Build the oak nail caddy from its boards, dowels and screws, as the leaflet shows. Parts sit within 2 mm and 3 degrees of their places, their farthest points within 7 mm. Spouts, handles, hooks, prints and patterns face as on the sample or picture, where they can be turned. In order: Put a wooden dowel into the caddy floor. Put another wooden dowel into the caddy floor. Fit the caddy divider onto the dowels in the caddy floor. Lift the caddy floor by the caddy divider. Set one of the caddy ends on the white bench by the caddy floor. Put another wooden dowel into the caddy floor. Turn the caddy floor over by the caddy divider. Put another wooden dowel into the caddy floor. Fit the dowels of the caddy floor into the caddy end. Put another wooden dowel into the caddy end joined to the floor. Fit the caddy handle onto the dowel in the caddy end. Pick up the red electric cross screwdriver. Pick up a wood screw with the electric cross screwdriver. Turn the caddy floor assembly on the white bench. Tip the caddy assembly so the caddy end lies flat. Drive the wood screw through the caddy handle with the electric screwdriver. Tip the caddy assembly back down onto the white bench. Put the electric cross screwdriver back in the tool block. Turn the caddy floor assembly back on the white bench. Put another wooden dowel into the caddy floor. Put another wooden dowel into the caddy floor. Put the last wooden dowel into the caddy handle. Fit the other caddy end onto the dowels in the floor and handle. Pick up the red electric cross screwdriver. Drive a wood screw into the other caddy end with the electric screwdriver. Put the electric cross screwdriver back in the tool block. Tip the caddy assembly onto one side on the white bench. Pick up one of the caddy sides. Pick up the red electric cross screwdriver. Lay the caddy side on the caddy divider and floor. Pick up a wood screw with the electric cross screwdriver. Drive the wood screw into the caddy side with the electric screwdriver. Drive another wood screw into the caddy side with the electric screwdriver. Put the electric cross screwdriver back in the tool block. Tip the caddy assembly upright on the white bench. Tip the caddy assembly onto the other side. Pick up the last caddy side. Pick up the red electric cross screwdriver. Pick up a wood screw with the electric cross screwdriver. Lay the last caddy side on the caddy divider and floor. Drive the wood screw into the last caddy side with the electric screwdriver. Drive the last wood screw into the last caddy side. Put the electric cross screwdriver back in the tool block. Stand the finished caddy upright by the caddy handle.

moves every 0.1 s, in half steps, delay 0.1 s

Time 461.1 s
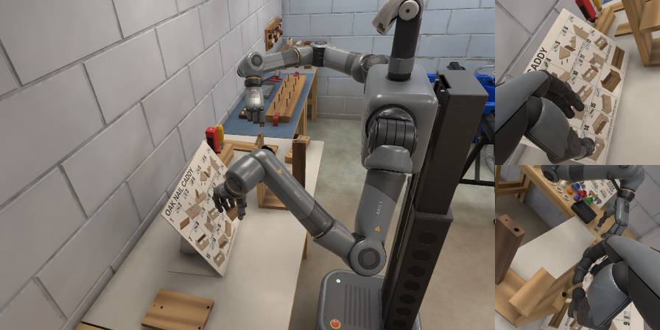C535 R499642516499600499496499400000t517535607i525554609m506545564r486543556e565607592 L477665429499600500556501417041t517482623i526425625m506425625r485425621e558668385

R500524500
R502516499500500500500
R500508500
hold
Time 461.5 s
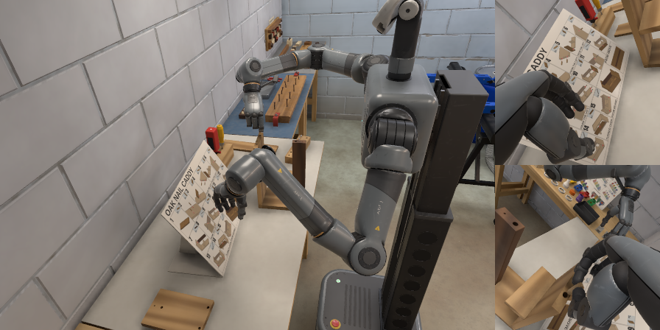C535 R499646516499600499496499400000t517535607i525554609m506545564r486543556e565608592 L478665430499600500556501417041t517482623i526425625m506425625r485425621e558668385

R500500500
hold
hold
hold
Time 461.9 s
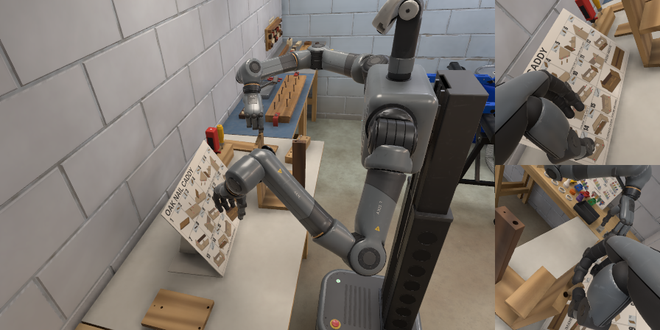C535 R499647516499600499496499400000t517535607i525554609m506545564r486543556e565609592 L477665430499600500556501417041t517482623i526425625m506425625r485425621e558668385

R502500499
hold
hold
R501502502498500501500
R501502502496500501500
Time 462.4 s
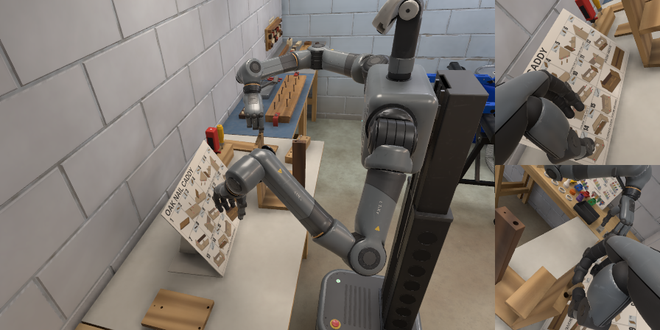C535 R499647516499600499496499400000t517535607i525554609m506545564r486543556e566609593 L477665430499600500556501417041t517482623i526425625m506425625r485425621e558668385

R499502503491500501500
R498504504489500502500
R501508504491498501500
R501508502494500502500
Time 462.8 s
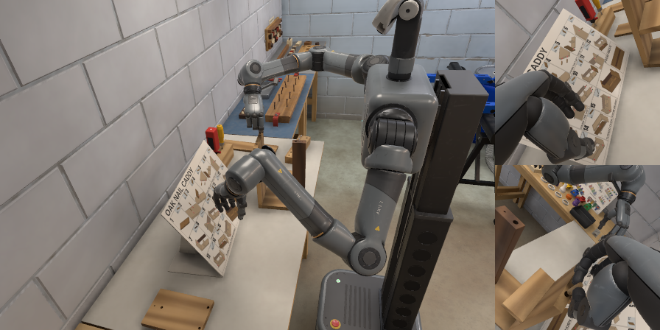C535 R499648516498600492497492400000t517535607i525554609m506545564r486543556e567611594 L477665430499600500556501417041t517482623i526425625m506425625r485425621e558668385

R500510500496500501500
R500510500
R500510500
hold
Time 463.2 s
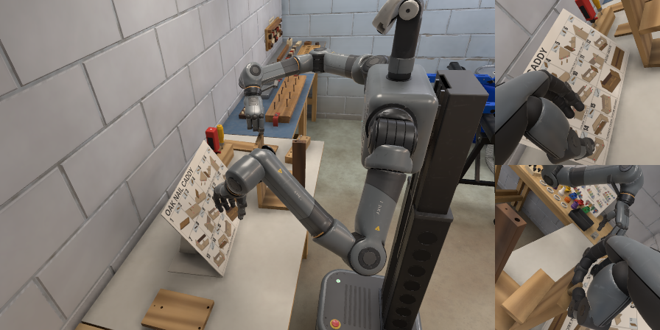C535 R499650516498599490497490401000t517535607i525554609m506545564r486543556e568613594 L477665430499600500556501417041t517482623i526425625m506425625r485425621e558668385

R500504500
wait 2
Rt501503499i500497498
Rt500501500i500499500
Rt500499500i500501500
Rt500498500
Rt500498500i500502500
Rt500497500i500503500
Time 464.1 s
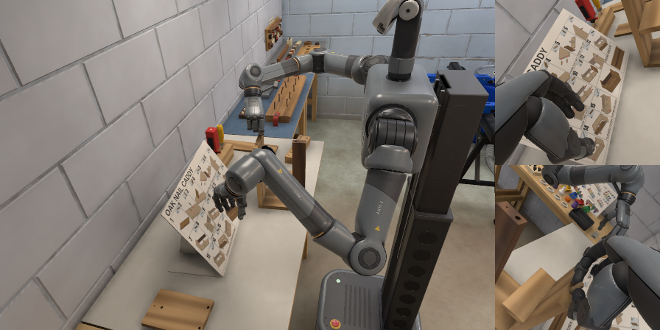C535 R499650516498599490497490401000t517534607i525555609m506545564r486543556e568613594 L477665430499600500556501417041t517482623i526425625m506425625r485425621e558668385

Rt501495500i501507500m500499502r500499502
Rt501496500m500499505r500499505
Rt500499500m500500506r500497506
Rm500500506r500498506
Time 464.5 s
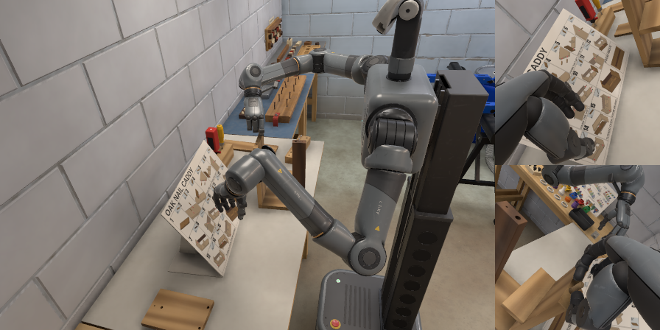C535 R499650516498599490497490401007t518529607i525562609m506544567r487542560e568613594 L477665430499600500556501417041t517482623i526425625m506425625r485425621e558668385

Rm500500506r500499505
Rm500499505r500500504
R501498502
R501490502
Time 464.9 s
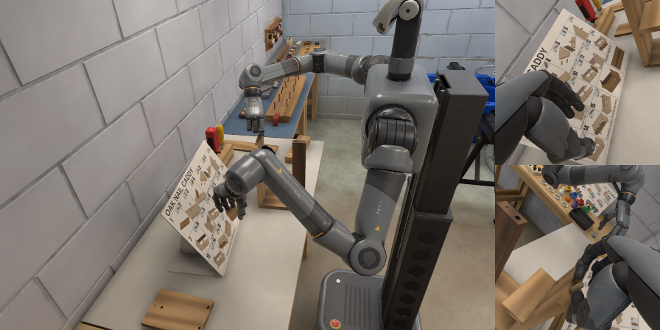C535 R499650516498599490497490401006t517530607i525562609m506544574r487540566e568613594 L477665430499600500556501417041t517482623i526425625m506425625r485425621e558668385

R500480500
R501470497
R501466494503500501500
R502474482507500500500
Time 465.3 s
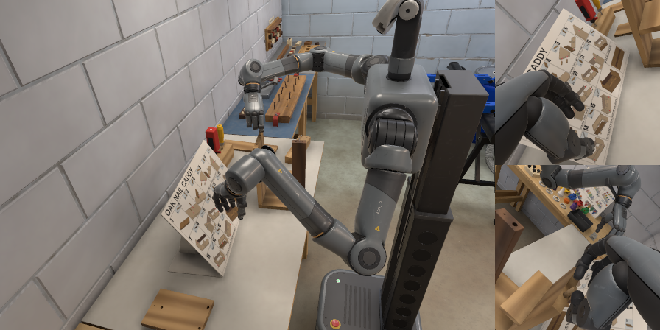C535 R499645516497600491497491400006t517530607i525562609m506544574r487540566e567610594 L477665430499600500556501417041t517482623i526425625m506425625r485425621e558668385

R501486470511500498500
R503500469512500497500
R502510474511500498500
R503518486
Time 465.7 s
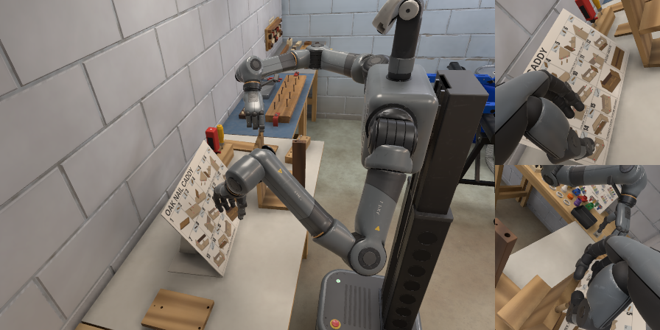C535 R500644510499600499497499400006t517530607i525562609m506544574r487540566e563607590 L477665430499600500556501417041t517482623i526425625m506425625r485425621e558668385

R502522496
R501528502
R500526500
R500528500t500499501
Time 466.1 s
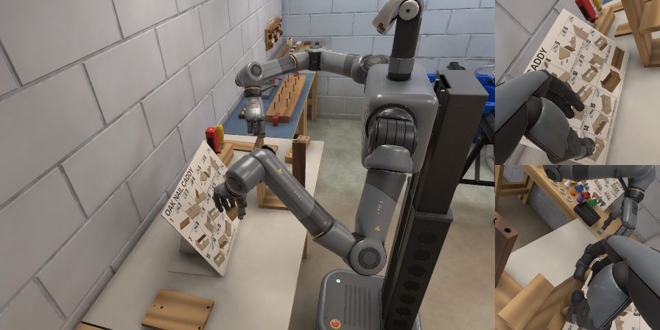C535 R500649509499600499497499400006t517531606i525562609m506544574r487540566e562609590 L478665430499600500556501417041t517482623i526425625m506425625r485425621e558668385

R500532500
R500534500
R498536501
R499534503499500498500t501500502
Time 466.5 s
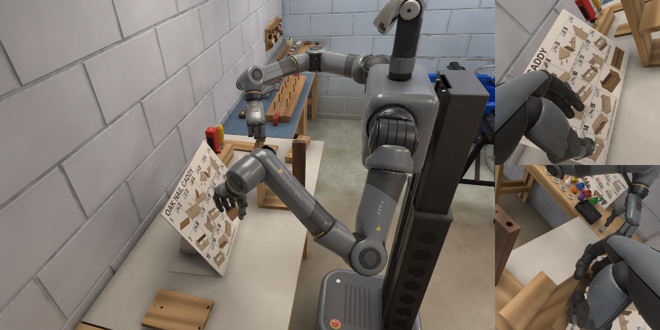C535 R500652509498600500496500400006t517530606i525562609m506544574r487540566e562610590 L478665430499600500556501417041t517482623i526425625m506425625r485425621e558667385

R499538503t501499503
hold
R497538502t502498504
Rt502498505
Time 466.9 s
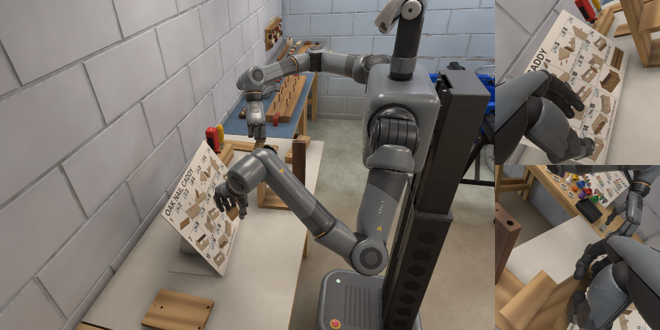C535 R500652509498600501496501400005t516531605i525562609m506544574r487540566e562610590 L478665430499600500556501417041t517482623i526425625m506425625r485425621e558668385

R498538501
Rt502498505
Rt503498505
Rt503498505
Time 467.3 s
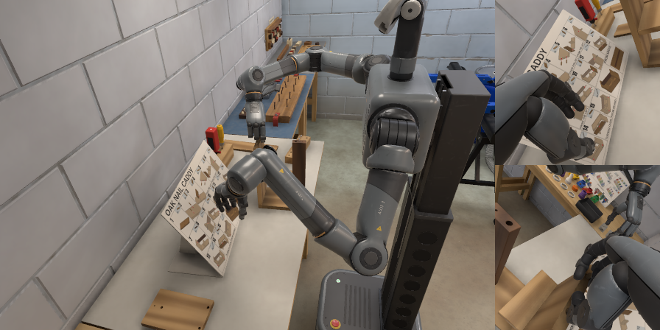C535 R500652509498600502496501400007t516530607i525562609m506544574r487540566e562610590 L478665429499600500556501417041t517482623i526425625m506425625r485425621e558668385

R499534506
R499528506t503499505
R499510506
R499492506
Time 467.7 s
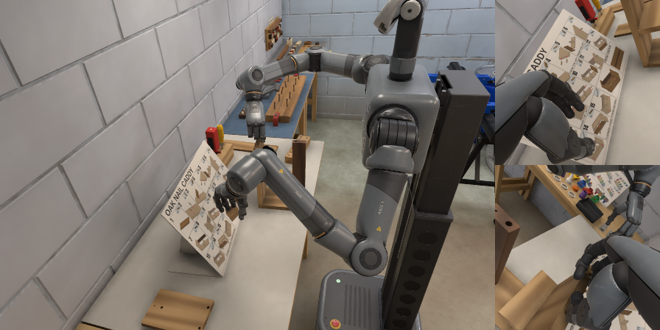C535 R500651509499600502497502400006t517530609i525562609m506544574r487540566e562610590 L478665429499600500556501417041t517482623i526425625m506425625r485425621e558668385

R505476511
R513464520496504501500t501498500
R523482535498506501500t499501497
R532510551499508498500t498501496
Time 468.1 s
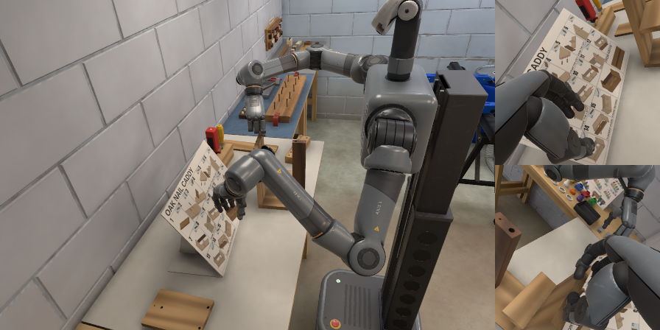C535 R501647512499600500495500400008t519529611i525562609m506544574r487540566e564608591 L477665430499600500556501417041t517482623i526425625m506425625r485425621e558668385

R538534564499508498500
R539548572500510500500
R542554576500510500500
R546556575500510500500
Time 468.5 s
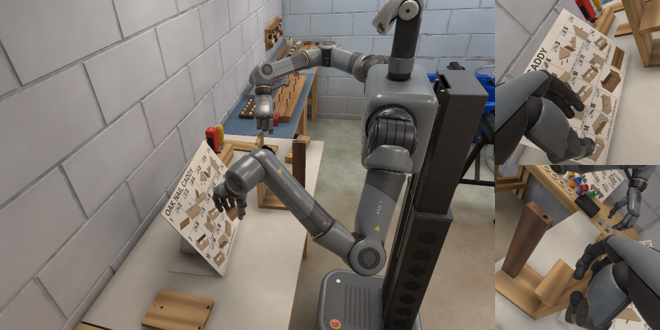C535 R509655527499600500488500401006t518530608i525562609m506544574r487540566e578609600 L477665430499600500556501417041t517482623i526425625m506425625r485425621e558668385

R545554573500512500500
R544554572499512498500
R542554573499510498500
R543556575500510500500
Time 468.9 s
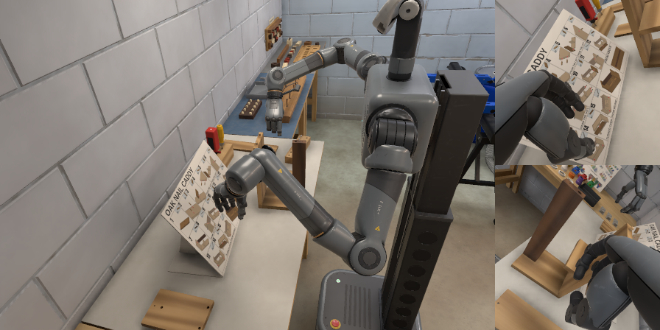C535 R519667543499600499479499402006t518530608i525562609m506544574r487540566e596609605 L478665430499600500556501417041t517482623i526425625m506425625r485425621e558668385

R543556575502510499500
R543554575502510499500
R543554575500512500500
R545554573500512500500
